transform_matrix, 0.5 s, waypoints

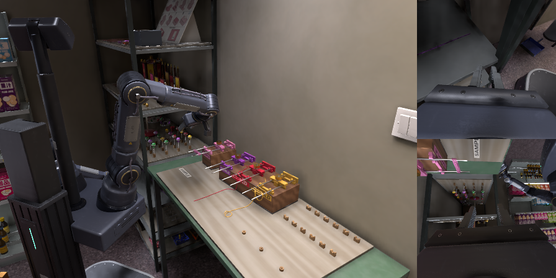R 369 -317 1082, 37 70 -62, -89 46 -1, 50. L 478 91 538, 27 -78 -57, -95 -32 0, 20. Base. Camera -721 -915 1522, 85 38 -37, 40 -92 -2
right matrix: -0.279 -0.888 0.366 0.369 -0.552 0.460 0.696 -0.317 -0.786 -0.007 -0.618 1.082; gripper: 0.050
left matrix: 0.185 -0.946 0.265 0.478 -0.541 -0.324 -0.776 0.091 0.821 0.000 -0.572 0.538; gripper: 0.020
base: 0.000 0.000 0.000

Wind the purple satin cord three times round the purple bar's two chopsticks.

right matrix: -0.278 -0.888 0.366 0.369 -0.551 0.460 0.696 -0.318 -0.786 -0.008 -0.618 1.081
left matrix: 0.110 -0.980 0.165 0.602 -0.550 -0.198 -0.811 -0.027 0.828 -0.002 -0.561 0.522; gripper: 0.024
